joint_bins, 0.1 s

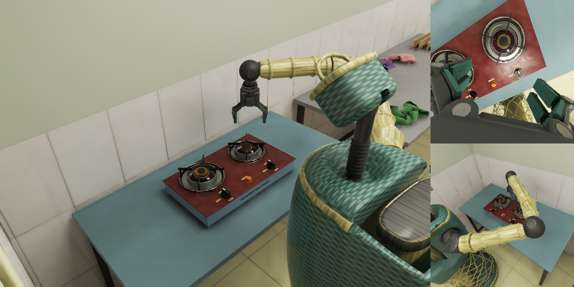R joints 115 49 79 111 -72 -92 102, 677 -191 300, 1 0 -100, -66 -75 0, 112. Torso joints 607. Base. Camera -328 695 1080, 68 -47 -56, -60 -80 -6

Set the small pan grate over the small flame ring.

131 127 129 131 131 127 132 255 128 128 128 128
